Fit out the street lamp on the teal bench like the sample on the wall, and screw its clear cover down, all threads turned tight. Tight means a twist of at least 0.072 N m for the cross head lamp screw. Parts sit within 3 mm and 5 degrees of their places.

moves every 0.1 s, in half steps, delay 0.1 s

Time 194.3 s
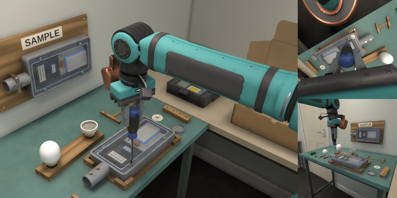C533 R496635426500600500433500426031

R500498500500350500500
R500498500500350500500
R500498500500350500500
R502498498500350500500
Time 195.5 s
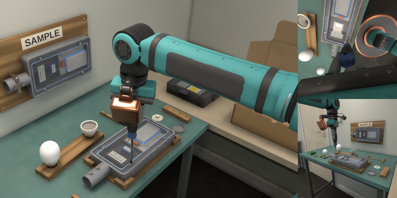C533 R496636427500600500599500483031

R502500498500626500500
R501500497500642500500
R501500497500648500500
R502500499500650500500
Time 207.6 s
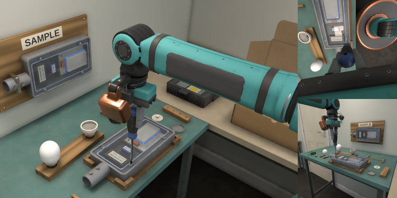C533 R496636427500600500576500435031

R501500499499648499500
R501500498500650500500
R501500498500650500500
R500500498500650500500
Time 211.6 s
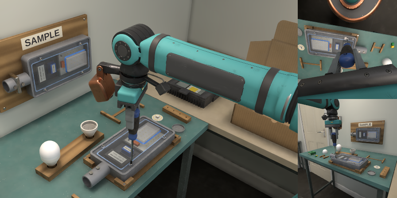C533 R496636426500600500479500402031

R500500498498594498500
R500500498498628498500
R501500497500644500500
R501500497500650500500
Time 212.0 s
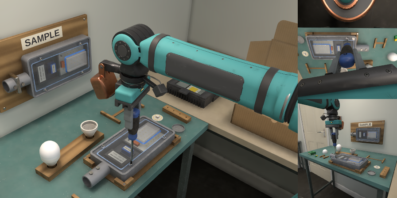C533 R496636427500600500450500414031

R500500497500652500500
R500500497498652499500
R501500498498652499500
R500500498498650500500
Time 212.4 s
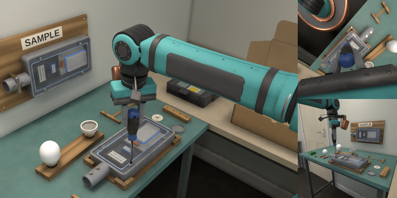C533 R496636427500600500401500488031

R500500498498652500500
R500500498498652498500
R499500498497652499500
R499500498499644498500
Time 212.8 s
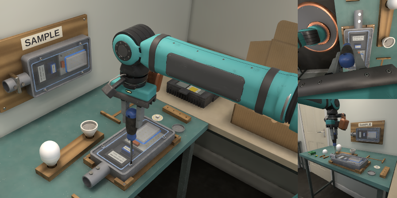C533 R496636427500600500418500557031

R500500497500606500500
R501500498500564500500
hold
hold
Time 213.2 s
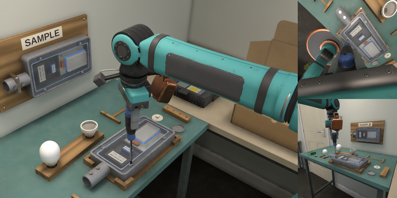C533 R496636427500600500468500595031

hold
hold
R501498498498490499500
R501494498500480500500
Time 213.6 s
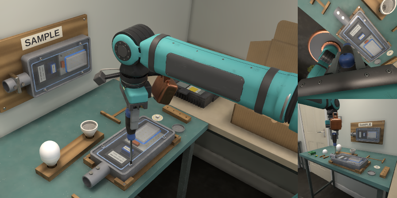C533 R496636427500600500471500596031

R501484498500476500500
R498472499500474500500
R494464504500458500500
R488464508500434500500
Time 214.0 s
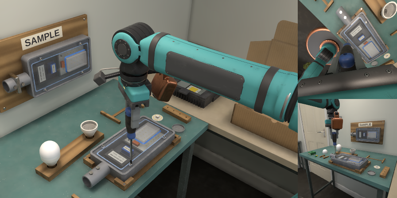C533 R496635427500600500461500592031

R483474512500404500500
R480484514500382500500
R479494516500368500500
R478496517500362500500
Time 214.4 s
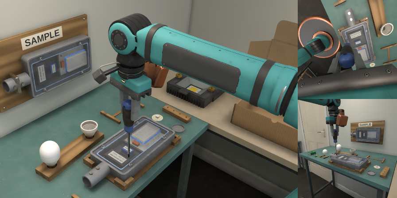C533 R493630428500600500425500566031

R476498519501360502500
R477498519501360502500
R478498518500358502500
R477498517500358500500
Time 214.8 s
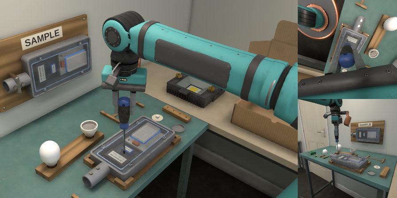C533 R489630432500600500401500487031

R478498517500358500500
R477496518500358500500
R477496518500358500500
R476498518500358500500
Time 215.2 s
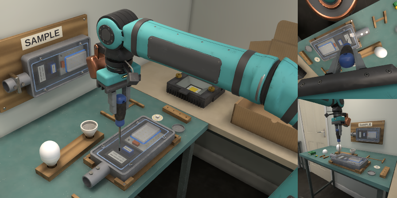C533 R486630435501600500431500428031

R476498518500360500500
R477498518498360501500
R479498518498360500500
R478498518500358500500
